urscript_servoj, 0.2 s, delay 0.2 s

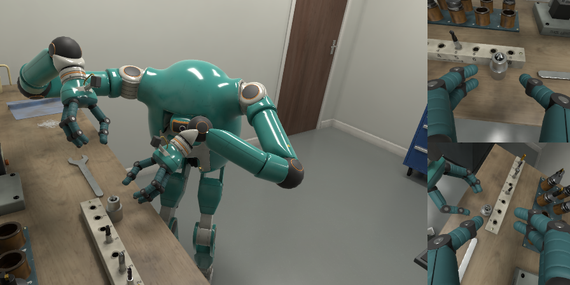R joints 97 69 -35 109 -89 79 -102, 553 -116 204, 45 49 -75, 89 -33 31, 45, tips 0 -32 145, 12 31 146, -12 30 147. L joints 75 44 -39 124 -140 71 -50, 542 -19 73, 63 -56 -53, -66 -75 0, 61, tips 0 40 146, 12 -39 146, -12 -39 146. Torso joints 407. Camera 1144 271 539, -89 -14 -44, -19 98 8
servoj([1.6876, 1.2070, -0.6192, 1.9022, -1.5566, 1.3747, -1.7793]) # right
rq_move(164) # right
set_thumb([0.000, -0.032, 0.145]) # right
set_index([0.012, 0.031, 0.146]) # right
set_middle([-0.012, 0.030, 0.147]) # right
servoj([1.3146, 0.7717, -0.6853, 2.1697, -2.4513, 1.2425, -0.8711]) # left
rq_move(131) # left
set_thumb([0.000, 0.040, 0.146]) # left
set_index([0.012, -0.039, 0.146]) # left
set_middle([-0.012, -0.039, 0.146]) # left
set_torso([0.407])

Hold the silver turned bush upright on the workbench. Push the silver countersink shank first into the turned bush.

servoj([1.6937, 1.2159, -0.6106, 1.9011, -1.5424, 1.3856, -1.7826]) # right
rq_move(163) # right
set_middle([-0.012, 0.030, 0.146]) # right
servoj([1.3477, 0.8336, -0.6188, 2.2576, -2.3553, 1.3152, -0.8409]) # left
rq_move(130) # left
set_thumb([0.000, 0.041, 0.145]) # left
set_index([0.012, -0.038, 0.146]) # left
